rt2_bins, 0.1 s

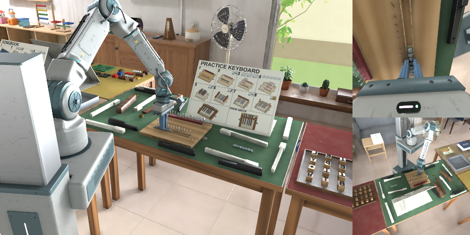R 458 -272 814, 0 1 -100, -92 40 1, 11. Base. Camera -738 -412 1431, 90 6 -43, 8 -100 2

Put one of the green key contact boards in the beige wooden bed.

0 128 128 128 128 129 128 207 128 128 128
